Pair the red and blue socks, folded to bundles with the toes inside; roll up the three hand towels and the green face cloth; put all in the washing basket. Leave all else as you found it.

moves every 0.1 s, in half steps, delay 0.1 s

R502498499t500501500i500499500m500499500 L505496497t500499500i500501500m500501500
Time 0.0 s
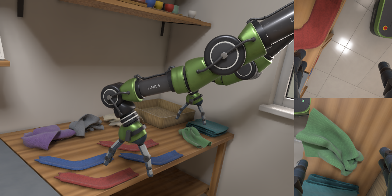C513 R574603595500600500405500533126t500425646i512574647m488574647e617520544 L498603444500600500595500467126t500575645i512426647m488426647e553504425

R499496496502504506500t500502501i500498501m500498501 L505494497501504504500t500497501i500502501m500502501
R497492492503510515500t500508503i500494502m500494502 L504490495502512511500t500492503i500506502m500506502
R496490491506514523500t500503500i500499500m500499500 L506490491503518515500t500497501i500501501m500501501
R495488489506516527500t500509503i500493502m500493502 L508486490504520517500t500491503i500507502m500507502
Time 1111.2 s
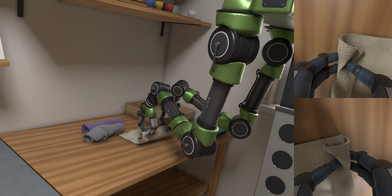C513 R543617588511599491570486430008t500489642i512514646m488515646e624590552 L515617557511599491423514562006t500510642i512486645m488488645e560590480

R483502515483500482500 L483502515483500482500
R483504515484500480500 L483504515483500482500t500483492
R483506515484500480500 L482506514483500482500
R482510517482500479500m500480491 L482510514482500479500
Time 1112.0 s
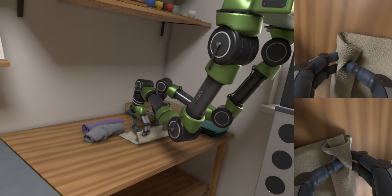C513 R537620594533590471563456436007t500491640i512515646m488516647e605583562 L509619563533590470430544556005t500509642i512486646m488488645e547583498

hold
hold
L501500498
hold
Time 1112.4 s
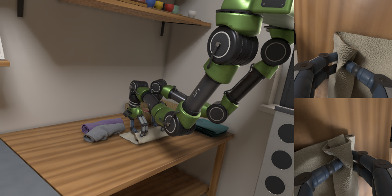C513 R535621595539586466560449438007t500492640i512515647m488516647e601580565 L508621564538585465433552553005t500509641i512486646m488488645e544580502

hold
R507494493506500509500 L507494493507498507500
R517486485513500517500 L518486483516498515500
R527482477518500523500 L528482475522500521500
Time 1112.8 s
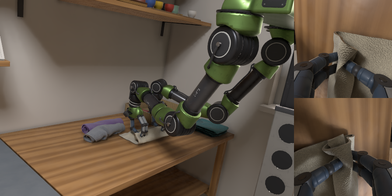C513 R535621595538586466560449438007t500492640i512515647m488516647e602580565 L508621564538586465433551554005t500509641i512486646m488488645e545581502

R531482473520500524500 L531482473521500523500
R534490469519500522500 L533490471519500522500
R535496467519500519500 L534496469518500521500
R537502467517500518500 L536502466518500521500
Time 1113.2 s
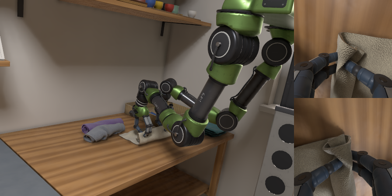C513 R540619591525594477566466433007t500491641i512515646m488516647e613586558 L512619560526594478427534559005t500509642i512486646m488488645e553587491

R538504465516500520500 L540504463516500520500
R541504465516498520500t500517492 L541504462517500518500
R542504463516500520500 L542504463517500518500t500482491
R541504465517500518500 L540504463519500519500
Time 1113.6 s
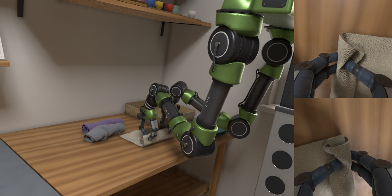C513 R546619585513598487569481430008t500490642i512514646m488515647e627591551 L518620554514598488424519562005t500510642i512487646m488488645e561591478

R541506465517500518500 L538506465518500521500
R537508467519500519500 L537508467518500521500
R535510467518500521500i500481492 L536510469518500521500
R533512471518500521500 L534510469519500519500
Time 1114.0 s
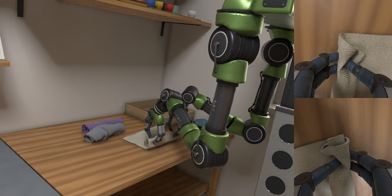C513 R552621579502600498570497429008t500489642i512514646m488515646e642593545 L524621549502600498422503563005t500510642i512487646m488488645e569593463

R533512471518500521500 L531512470519500519500
R533512471518500521500 L531512470519500519500
R530512474519500519500t500519490 L529512473518500521500m500516493
R522508481513500513500 L522508481
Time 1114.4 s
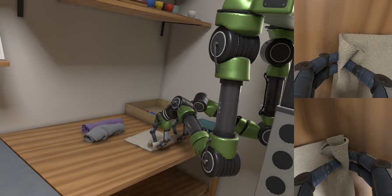C513 R558623575490599509570513430008t500488643i512513646m488514646e657591542 L530623544491599509423487562006t500511643i512487646m488489645e574591448

L511504490507500507500
hold
L501502498
hold
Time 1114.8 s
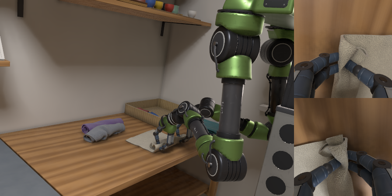C513 R560624572484598514569521430008t500488643i512513646m488514646e665590542 L532624542484598515424479561006t500511643i512487646m488489645e575590441

hold
R503502499502498504500t500517491i500484493m500483493 L503502499501500503500t500483492i500516493m500514494
R504502498505498508500t500508497i500493497m500492497 L504504498503500507500t500493497i500508497m500506498
R504504498506500509500t500496502i500502500m500502500 L505504496506500509500t500505502i500498500m500496501
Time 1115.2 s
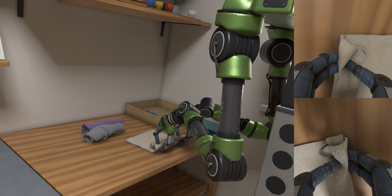C513 R560624572484598514569521431008t500488643i512513646m488514646e665590542 L532624542484598515424478561006t500511643i512487646m488489645e575590440

R505504496506500509500t500491503i500507501m500506501 L505504496506500509500t500509503i500494501m500492502
R505504496t500489503i500509501m500508501 L505502496504500505500t500512502i500492500m500489501
R505502496502500501500t500491501 L505502496500500500500t500510502
R505502496498500496500t500490500i500506500m500506500 L505502496498500496500t500511501i500494500m500493500
